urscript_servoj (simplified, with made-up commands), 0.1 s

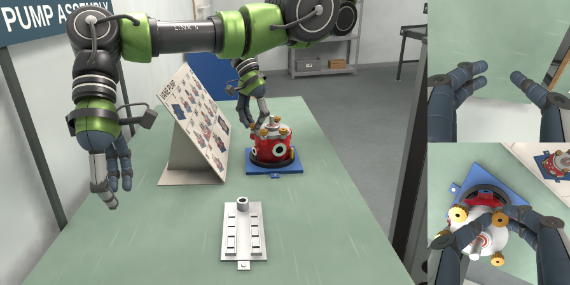R joints -36 14 78 39 -101 79, 409 99 977, 0 0 -100, 78 -63 0, 15, tips 0 -17 145, 12 13 146, -12 16 147. L joints 31 32 62 -39 -84 -105, 560 586 1053, 0 0 -100, -27 96 0, 30, tips 0 24 145, 12 -23 147, -12 -23 146. Torso joints 842. Base. Camera 280 959 1319, 26 -87 -41, -97 -24 -9
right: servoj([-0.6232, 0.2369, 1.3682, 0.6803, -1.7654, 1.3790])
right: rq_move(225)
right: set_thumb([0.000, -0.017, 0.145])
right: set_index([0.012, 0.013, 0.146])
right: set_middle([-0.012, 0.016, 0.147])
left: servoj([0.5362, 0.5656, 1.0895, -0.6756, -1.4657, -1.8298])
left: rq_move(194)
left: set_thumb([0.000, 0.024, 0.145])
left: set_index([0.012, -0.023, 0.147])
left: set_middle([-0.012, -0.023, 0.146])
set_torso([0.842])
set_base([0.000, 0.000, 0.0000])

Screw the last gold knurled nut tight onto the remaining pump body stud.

right: servoj([-0.6264, 0.1197, 1.5210, 0.6564, -1.4060, 1.8801])
right: rq_move(255)
right: set_thumb([0.000, -0.011, 0.143])
right: set_index([0.012, 0.011, 0.145])
right: set_middle([-0.012, 0.009, 0.145])
